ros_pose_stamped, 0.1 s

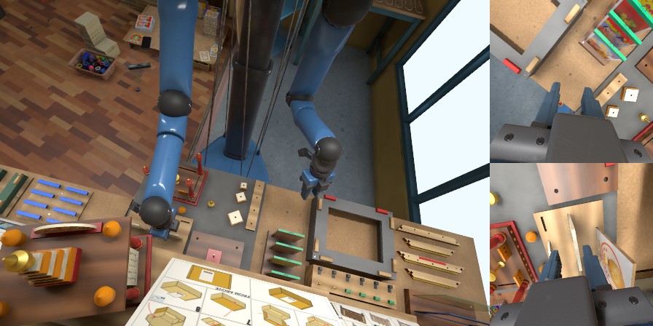R 625 -122 945, 0 0 -100, 100 0 0, 35. L 403 323 1034, 22 13 -97, 50 -86 0, 35. Base. Camera 764 65 1822, -47 1 -89, -22 97 13
right_pose: {position: {x: 0.6246, y: -0.1222, z: 0.9454}, orientation: {x: 0.708, y: 0.706, z: 0.000, w: 0.000}}
right_gripper: {position: 0.0349}
left_pose: {position: {x: 0.4032, y: 0.3227, z: 1.0336}, orientation: {x: -0.958, y: -0.258, z: -0.124, w: 0.034}}
left_gripper: {position: 0.0347}
base: {forward: 0.0000, left: 0.0000, turn_left: 0.000}

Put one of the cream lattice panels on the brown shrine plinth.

right_pose: {position: {x: 0.6247, y: -0.1222, z: 0.9421}, orientation: {x: 0.709, y: 0.705, z: 0.001, w: 0.001}}
left_pose: {position: {x: 0.4031, y: 0.3227, z: 1.0337}, orientation: {x: -0.958, y: -0.258, z: -0.124, w: 0.034}}
